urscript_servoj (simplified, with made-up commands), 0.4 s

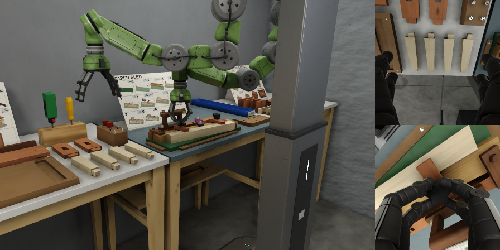R joints -54 11 25 74 125 142 126, 349 173 95, -1 -1 -100, 61 79 -1, 4, tips 19 -11 146, 18 9 146, -18 18 146, -18 -14 145. L joints 45 2 73 43 74 -164 119, 408 529 244, 0 0 -100, 0 -100 0, 126, tips 18 74 147, 18 -74 147, -18 -74 147, -18 74 147. Torso joints 836. Base. Camera -595 1023 436, 70 -66 -27, -69 -73 1
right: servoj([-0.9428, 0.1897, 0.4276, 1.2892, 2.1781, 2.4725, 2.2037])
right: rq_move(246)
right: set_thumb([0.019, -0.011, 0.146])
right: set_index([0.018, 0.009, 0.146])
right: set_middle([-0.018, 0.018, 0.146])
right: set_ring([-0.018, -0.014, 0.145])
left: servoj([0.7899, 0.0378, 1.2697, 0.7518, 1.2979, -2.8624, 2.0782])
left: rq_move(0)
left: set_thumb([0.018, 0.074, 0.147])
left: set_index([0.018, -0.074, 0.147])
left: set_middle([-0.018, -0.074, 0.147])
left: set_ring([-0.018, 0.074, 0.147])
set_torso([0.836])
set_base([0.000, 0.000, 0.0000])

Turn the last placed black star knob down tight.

right: servoj([-0.9446, 0.1907, 0.4301, 1.2856, 2.1861, 2.4633, 2.1642])
right: rq_move(244)
right: set_thumb([0.019, -0.012, 0.146])
right: set_index([0.018, 0.011, 0.146])
right: set_middle([-0.018, 0.020, 0.146])
right: set_ring([-0.018, -0.015, 0.146])
left: servoj([0.7910, 0.0403, 1.2665, 0.7519, 1.2977, -2.8617, 2.0767])
set_base([0.000, 0.000, -0.0002])
